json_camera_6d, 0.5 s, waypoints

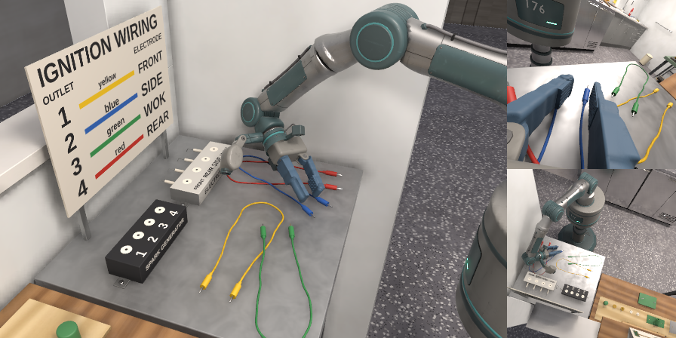R 116 58 997, 40 80 -44, -85 15 -50, 30. Camera 1499, 1 -83 -55
{"arm": {"position": [0.116, 0.058, 0.997], "rotation": [0.337, -0.577, -0.744, -0.852, 0.148, -0.502], "gripper": 0.030}}

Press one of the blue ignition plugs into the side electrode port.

{"arm": {"position": [0.117, 0.085, 0.994], "rotation": [0.338, -0.577, -0.744, -0.852, 0.148, -0.502], "gripper": 0.017}}
